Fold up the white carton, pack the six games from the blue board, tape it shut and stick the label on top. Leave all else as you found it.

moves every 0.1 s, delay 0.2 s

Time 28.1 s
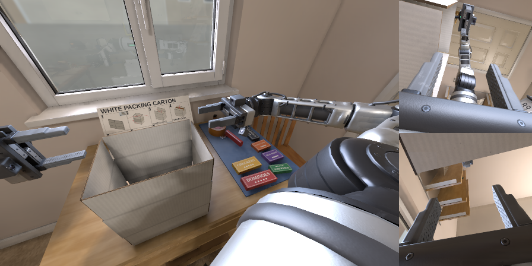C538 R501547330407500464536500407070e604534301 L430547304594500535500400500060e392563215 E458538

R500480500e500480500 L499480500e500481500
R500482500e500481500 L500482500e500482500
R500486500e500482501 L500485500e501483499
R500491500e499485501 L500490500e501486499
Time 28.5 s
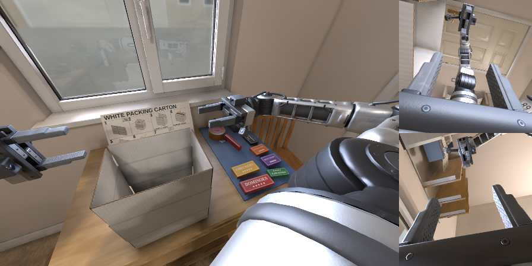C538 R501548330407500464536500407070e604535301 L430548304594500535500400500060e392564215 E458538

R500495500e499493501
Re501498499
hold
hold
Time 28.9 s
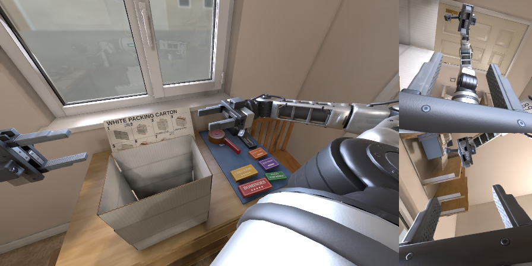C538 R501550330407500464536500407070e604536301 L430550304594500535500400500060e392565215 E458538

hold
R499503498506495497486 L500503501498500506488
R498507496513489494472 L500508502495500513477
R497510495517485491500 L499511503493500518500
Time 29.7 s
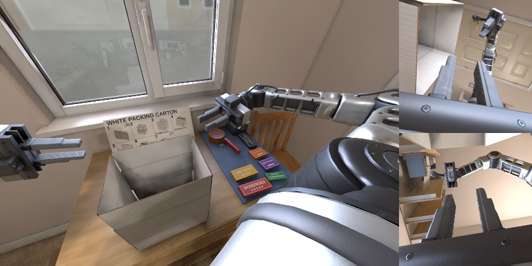C538 R500555328422530445562520424028e597533311 L430556305588535533533406512025e389555217 E458538

R500515497526479487486 L498516502490500525487
R502515498525479487500 L498515501491500525500e499472513
R504516499524480488500 L497516500491500524500e501475513
R506519498525480489500 L497518498491500524500e503478514
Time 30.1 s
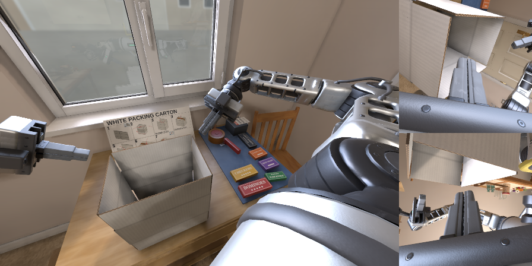C538 R500561326447561442584529453000e589531320 L429562306571565527560424523000e388544222 E458538

R507521496526479490500 L499520497491500524500e504481512
R509524493526479490500 L500522495491500524500
R510526490527479490500 L501523493491500524500
R510526489526479491500 L500523493491500523500
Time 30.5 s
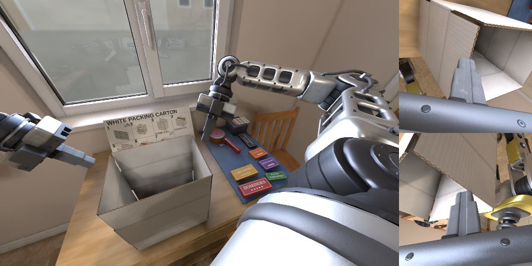C538 R503571325479590462597522498000e584529325 L428572304539591515585459532000e390535228 E458538

R509524490523481492500 L500521493492500521500
R507520492519485493500 L501518493493500518500
R504515493514488495500e491496505 L503515495494500515500
R493510492508493497500 L511511501497500509500
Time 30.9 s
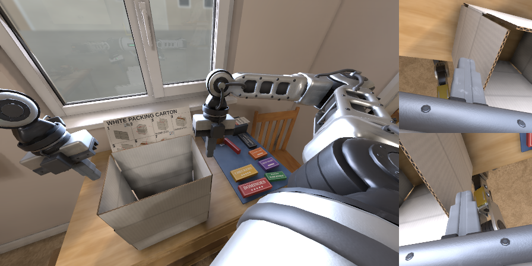C538 R507581320497600493595505530000e581529327 L429581301508600503593492536000e394531234 E458538

R480506491 L521507507
R473508490 L527508510
R471512490 L529512511
R473525489 L528526511e516511516
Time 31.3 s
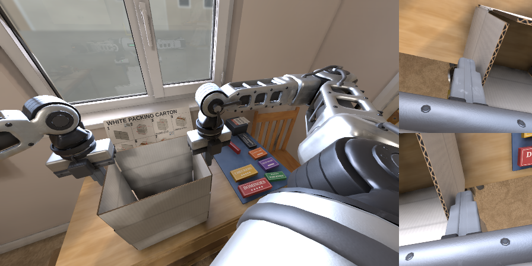C538 R502585317500600500593500537000e570527333 L435584303499600500593500536000e399532241 E458538

R477539491 L523540509e515518514
R490544495 L510545505e509521507
R501541500 L499542500
R509538502 L491539497
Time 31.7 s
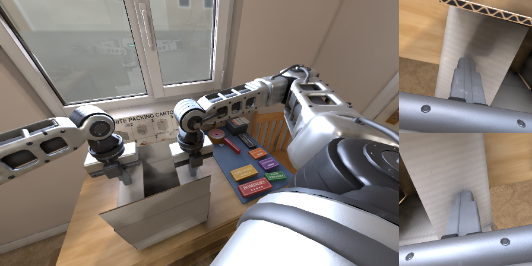C538 R492596313500600501593499537000e558530338 L445596307500600500593500536000e405538247 E458538

R514536505 L487537494
R511524505 L489525495
R504507502 L496507498
R495485498e496491502 L505485503
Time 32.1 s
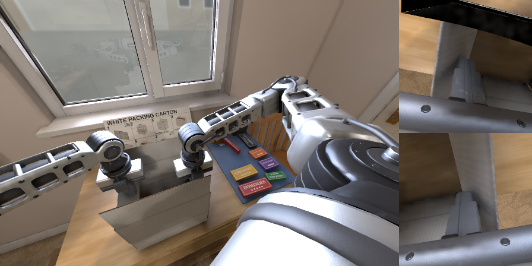C538 R495611314500600500593500537000e561535337 L442611305500600500593500536000e404544245 E458538

R488468496 L511468506
R489456496 L510455504
R494449498 L506449502e500472503
R497443500 L503443499e499468502
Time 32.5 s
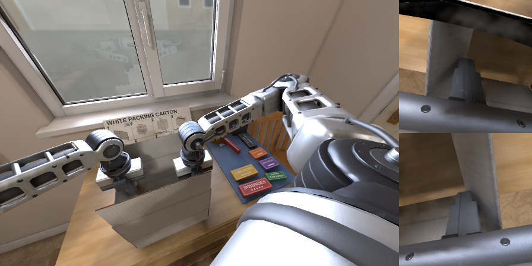C538 R492602313500600500593500536000e558531338 L445602307500600501593500536000e405539247 E458538

R497441502e501487499 L503440497e500468500
R497447505e499479497 L503447494
R495458511499500500540 L506458490499500500540
R489473529500500500540 L515474474499500500540
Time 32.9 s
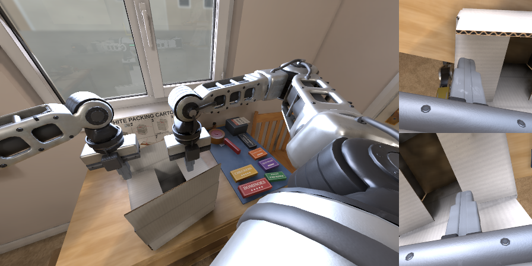C538 R490575314500600500593500536000e559522337 L446575305500600501593500536000e404526247 E458538

R484488546500500499540 L526487459500500500540
R480496555500500500540 L535495452500500500540
R479498555500500500540 L540498453500500500540e501494500
R484501542500500500512 L546501470499500499531e515493513
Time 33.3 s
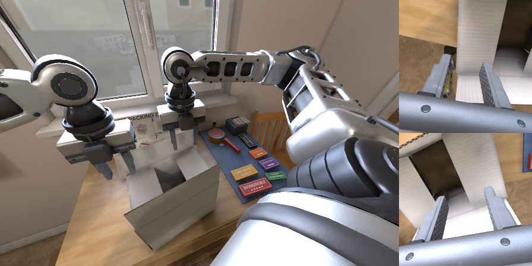C538 R485567328500600500593500536064e556519337 L454567293500600501593500536054e402522244 E458538

R488504525 L550504490499500499500
R490506515 L549506502
R491506509 L543505505
R494504504 L525503503
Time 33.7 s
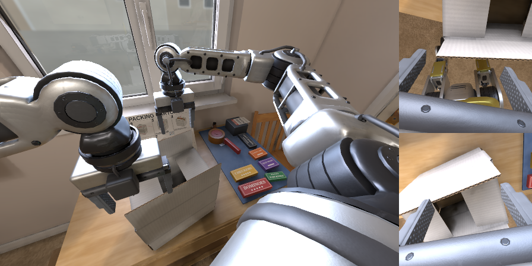C538 R479568344500600499593500537090e550520339 L475568282500600500593500536100e412520252 E458538

L508501501
hold
hold
R498501502501495500500 L514502508500494500500
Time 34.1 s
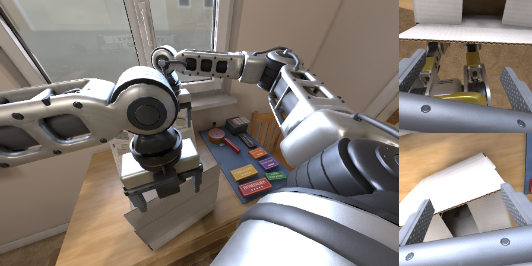C538 R477569345500600499593500536090e548520339 L484569283500600500593500536100e417520255 E458538

R495503504501490500500 L528503516500489500500
R494505505500489500500 L531505518500488500500
R494506505500490500500 L526507515500490500500
R496510502500494500500 L515511508500494499500
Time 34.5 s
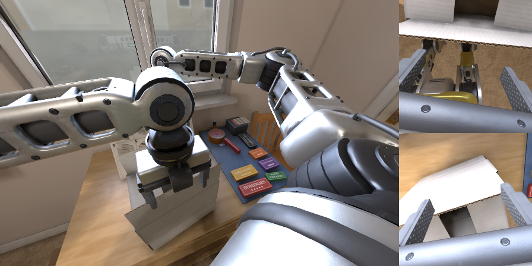C538 R475570347500600500588500547090e546520339 L493570289500600500588500547100e427520260 E458538

R500514498 L504514505501498500500
R507513489496500498500 L493512512505500502500
R513509479492500496500 L486509521508500504500
R514506475492502495500e507499499 L482506520508501505500
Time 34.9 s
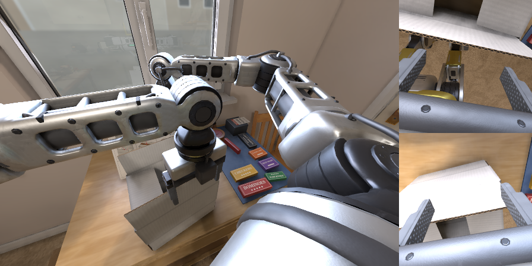C538 R475575345501600498586500552090e546522339 L496575293499600503585500552100e431522262 E458538

R512504474493503495500 L481504516507503504500
R510506473493505496500 L479506514508505504500
R509510472491506495500 L478509513510505505500
R507515474489506494500 L480514511514505508500e490495495
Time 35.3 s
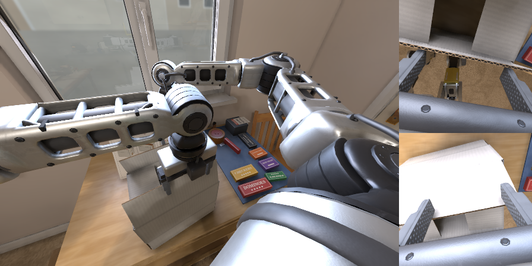C538 R480577336507599488587500549090e548522339 L489577300494599512587499549100e427521260 E458538

R504520477488506494500 L482519509518505510500e491493495
R502524482489505495500 L485523506521505510500
R500527487491505496500 L487526504521505510500
R499529491494503498500 L491525504519503508500
